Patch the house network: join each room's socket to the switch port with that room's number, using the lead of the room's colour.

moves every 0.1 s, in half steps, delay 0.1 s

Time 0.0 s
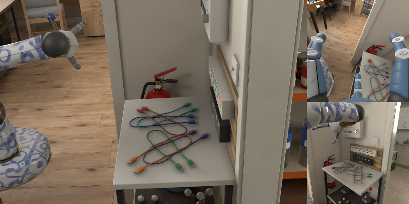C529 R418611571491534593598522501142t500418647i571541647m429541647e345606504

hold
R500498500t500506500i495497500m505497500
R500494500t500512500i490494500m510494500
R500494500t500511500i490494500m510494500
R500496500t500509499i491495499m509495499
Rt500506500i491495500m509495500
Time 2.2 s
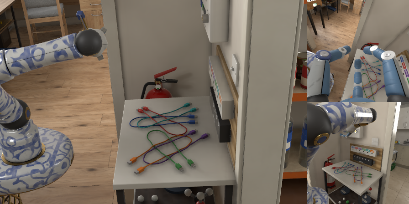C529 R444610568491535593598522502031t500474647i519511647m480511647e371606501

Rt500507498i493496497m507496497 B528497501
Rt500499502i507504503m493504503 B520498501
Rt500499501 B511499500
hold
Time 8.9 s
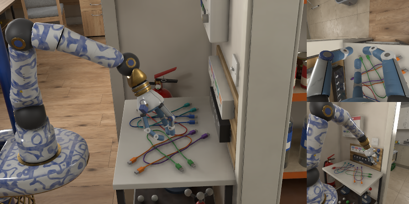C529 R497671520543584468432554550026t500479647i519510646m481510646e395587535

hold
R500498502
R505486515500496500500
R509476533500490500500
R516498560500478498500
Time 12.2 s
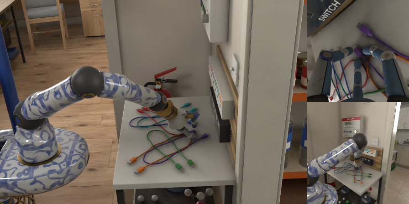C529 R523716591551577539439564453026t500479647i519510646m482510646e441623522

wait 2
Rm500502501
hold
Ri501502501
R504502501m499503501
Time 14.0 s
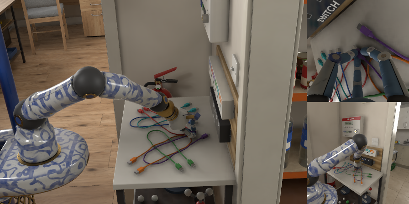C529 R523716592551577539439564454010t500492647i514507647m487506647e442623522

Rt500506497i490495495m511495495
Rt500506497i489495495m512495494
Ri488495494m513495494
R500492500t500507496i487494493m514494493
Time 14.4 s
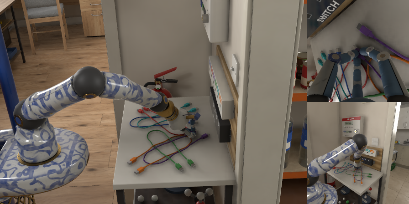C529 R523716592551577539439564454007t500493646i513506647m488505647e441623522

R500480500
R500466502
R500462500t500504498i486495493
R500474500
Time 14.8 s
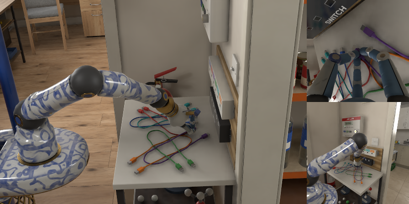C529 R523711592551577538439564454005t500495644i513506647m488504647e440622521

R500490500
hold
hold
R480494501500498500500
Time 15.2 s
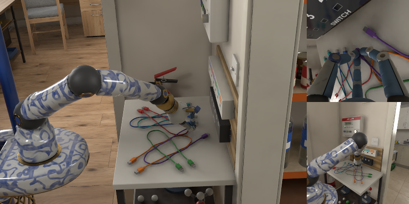C529 R523709592551577538439564454005t500495645i513506647m488504647e439621520

R456488501502494500500
R431482501502486498500m514496492
R415480501502476498500
R409484500504470499500
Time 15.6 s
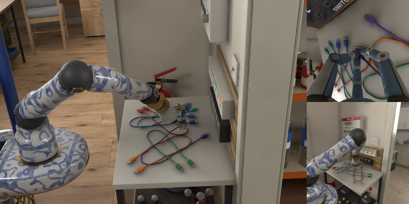C529 R512706592549576543443565449005t500495645i513506647m488504647e433616518

R409488498506466499500
R409492500506462499500
R407496503506460499500
R407500503506460499500
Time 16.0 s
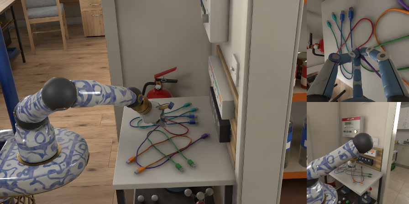C529 R491704592537574556459568439005t500495645i513506647m488504647e423621502

R407506501506460499500
R409518502506464501500
R413528502506468501500
R434538503504476499500t500503499i485496493m515496493
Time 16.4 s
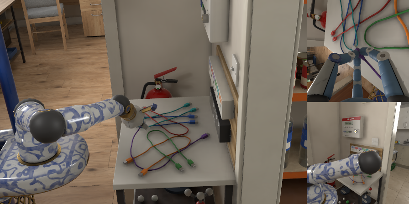C529 R471706593521571567477570433005t500495645i513506647m488504647e415638487

R454544501502484502500
R474540502500490502500
R490530500t500502499i489497495m511497495
R496516501t500501499i496499498m504499498
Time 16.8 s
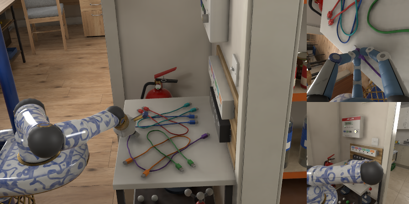C529 R462715594514570570484572432005t500495645i513506647m488505647e413647483

Rt500499500i501500500m499500500
R500500500t500498500m499501500
Rt500498500i501501499m499501499
Rt500497500i502501499m498501499
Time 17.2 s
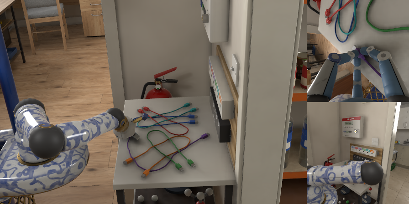C529 R461716594514570570484571432009t500493645i515507647m486506647e414648483

Rt500492501i505503500m496503500
Rt500488501i507505500m494505500
Rt500489501i504504500m496504500
Ri501502500
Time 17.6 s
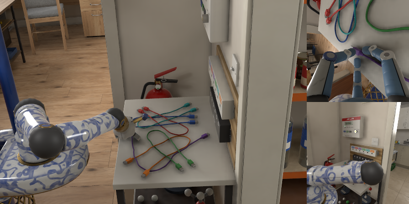C529 R461716594514570570484571432023t500484646i519509646m482509647e414648483

Ri499502501m500501500
hold
hold
R508478499500502500500
R522456497500506500500i499503500
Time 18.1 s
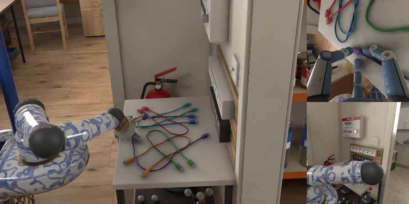C529 R462714593515570570484571432027t500479646i519511647m481510647e413647483

R549450490498516500500i499500500
R578454483498526500500i500499500
R592468481496532501500
R596480480496536501500
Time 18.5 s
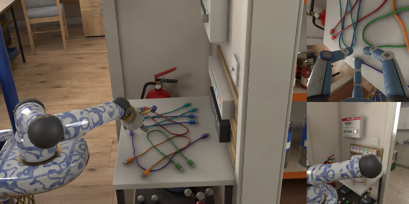C529 R475705590524571566474570434026t500479646i518511647m481510647e414641485

R596490480496538501500
R598496480494540501500
R598498480494540501500
R598498480496540501500
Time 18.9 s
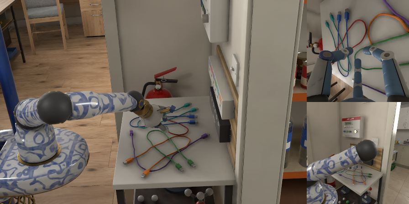C529 R497704586539574554455567441026t500479646i519511647m481510647e420628495

R602498480496538503500
R600498480496534503500
R588504482496526501500
R571512487496518499500
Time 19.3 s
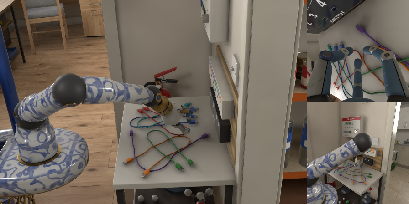C529 R521704581551577540438564455026t500479646i519511647m481511647e432622510

R547520492498510498500
R526524500
R512516500
R504506499
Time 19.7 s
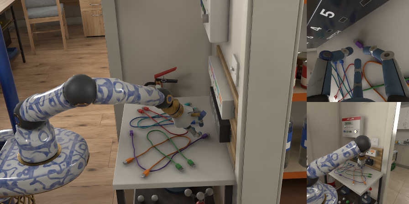C529 R528708580552577537437564457026t500479646i519511647m481511647e436625513

hold
hold
R507510503500498500500
R513520508500494500500
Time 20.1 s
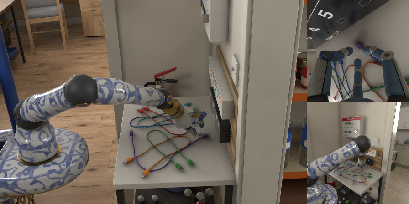C529 R529709580552577537437564456026t500479646i519511647m481511647e438626513

R518526509500492500500
R516526512500494500500
R516524512500496500500
R514520510
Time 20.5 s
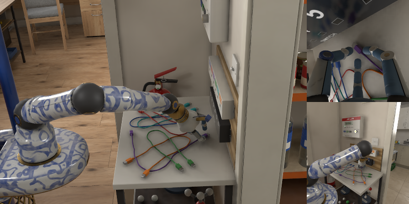C529 R532714582550577539439564453026t500479646i519511647m481511647e441632513

R509516509
R507510505500500498500
hold
R502506502
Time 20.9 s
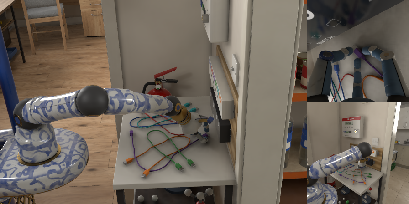C529 R534716584551576540440564453025t500479646i518509646m482509646e444635514

Ri501502501m500502501
Ri502503501m499503501
Rt500502501i499501501m502501501
Rt500504501i496500501m504500501
Rt500504501
Rt500506500i496499501m504499501
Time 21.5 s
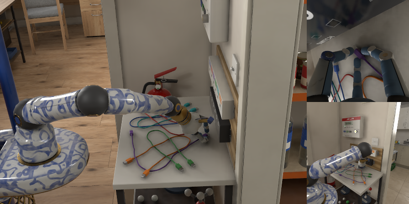C529 R534717584551576540440565453019t500482647i515507646m484507646e444635514

Rt500506499i496499500m505499500
Rt500506499i500501500m501501500
Rt500506500i500502500
hold
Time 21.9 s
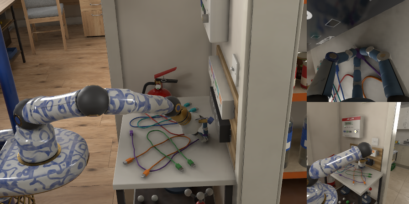C529 R534717584551576540440565453011t500489646i514506647m486506647e444635514

Rt500501499i496500499m504500499
Rt500503497i492497496m509497496
Ri491496496m509496496
Rt500505497m509496496
R498500498i490497496m510496496
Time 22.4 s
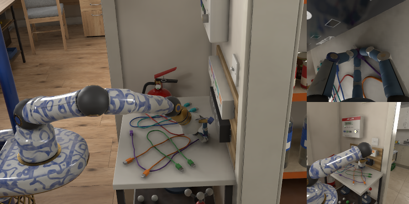C529 R534717584551576540440565453009t500490646i513505646m487505646e444635515

R492492499t500506497i489496495m511496495
R486480500t500506497i488496494m512496494
R482466501t500504498
R482462501t500503499i487496494m513496494
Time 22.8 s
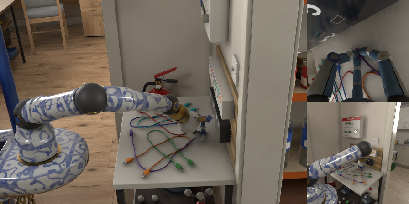C529 R532713584551576540440564453006t500493644i513505646m488505646e442631514

R490474500
Rt500502499
hold
Rm513497493
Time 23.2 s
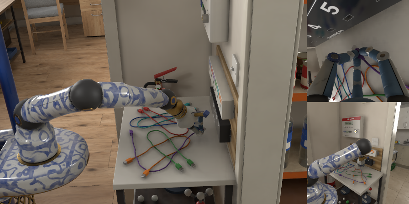C529 R530710584551576540440564453006t500493644i513505646m488505646e440629513

R500496500
R498484498500506500500i487497493
R495472497502516498500i487497494e485458519
R489464496503528495500
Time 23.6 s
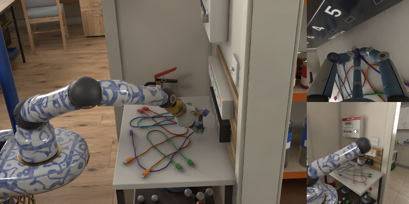C529 R530706584554576537438565457006t500493644i513505646m488505646e438625515

R483462493503538493500i487498494m513498494e462398579
R478462491503542493500e461412573
R480468489503544493500e470450539
R489474483503544493500t500501500
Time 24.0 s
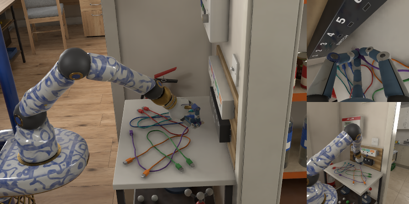C529 R527699581565573523432569475006t500493644i513505646m488505646e432610527

R502478486503544491500
R515492492503538491500
R526508498501530494500i486498493
R528512500502520498500m514497493
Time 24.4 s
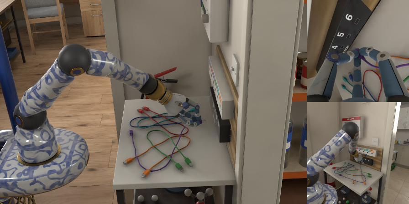C529 R529697578573568502432573499006t500493645i513505646m488505646e434609531

R522512500500510500500
R512506498
hold
Rt501500500m514498493
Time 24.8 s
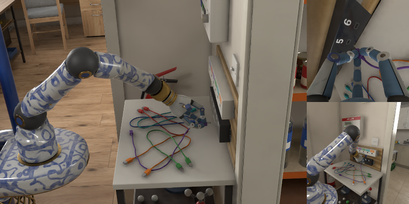C529 R532698578573568499432573502006t500493645i513506646m488505646e437611532

hold
R502498502
R512498502500502498500i485498493
R523500502500504498500
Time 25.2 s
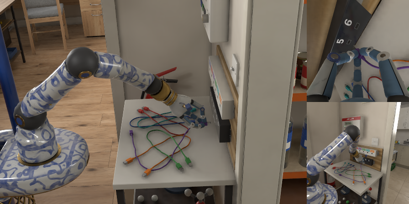C529 R533698578574568499432574502007t500493645i513506646m488506646e437611533

R522500500
R518500501t500499500
R514500502
R512500500
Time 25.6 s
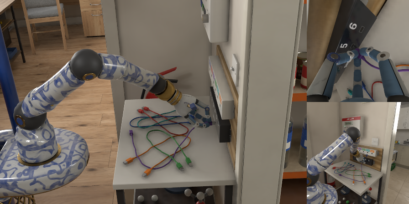C529 R537698578574567498433574503007t500493644i513506646m488506646e439614534

R512498498
R512498500500500498500
R508500501
Rt500505498i489495494m511494494
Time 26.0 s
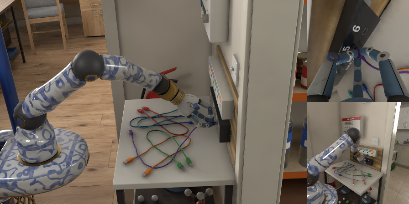C529 R540698578574567497433574503007t500492644i513506646m488506646e441615534

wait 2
Rt500502499i488495494m512495494
Rt500501499i494498497m506498497
Rt500499500i500500501m501500500
R500500500i501500500m499501500
Rt500498500i501501500m499501500
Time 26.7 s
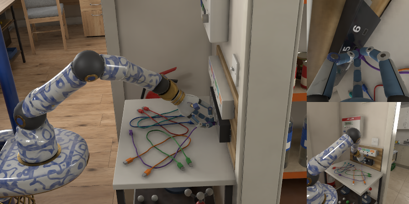C529 R540698578574567497433575503008t500494644i514506647m487506646e441615534

Rt500497500i501501499m498501499
Rt500497500i502502499m498501499
Rt500491501i505504499m495503500
Rt500491502i504504500m497503501
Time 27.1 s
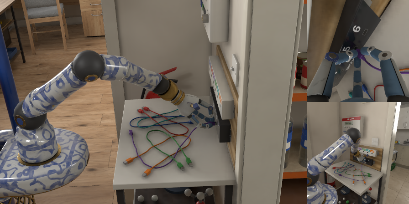C529 R540698578575567497433575503013t500490644i516507646m485507646e441615534

Rt500492502i502503501
Ri499501501
Rt500498501
hold
R493502497499498494500
